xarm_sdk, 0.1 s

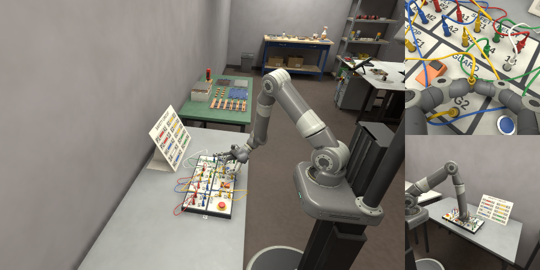R 490 -237 937, 64 36 -68, 47 -88 -2, 4, tips 0 -16 158, 30 126 156, 0 12 161, -30 126 155. Base. Camera 492 886 1844, 10 -85 -51, -99 -13 2
arm.set_servo_cartesian([489.7, -237.4, 937.1, -177.9, -47.5, 26.5])
arm.set_gripper_position(23)
arm.move_thumb(0.0, -15.9, 158.3)
arm.move_index(30.3, 126.1, 155.6)
arm.move_middle(0.0, 11.5, 161.1)
arm.move_ring(-30.3, 126.4, 155.3)
base.move(0.0, 0.0, 0.0)

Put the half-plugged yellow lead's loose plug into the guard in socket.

arm.set_servo_cartesian([489.5, -236.6, 935.7, -178.3, -47.4, 26.8])
arm.set_gripper_position(0)
arm.move_thumb(0.0, -4.9, 151.3)
arm.move_index(30.3, 126.6, 155.7)
arm.move_middle(0.0, -7.4, 149.0)
arm.move_ring(-30.3, 126.1, 156.1)
base.move(0.1, 0.0, 0.0)
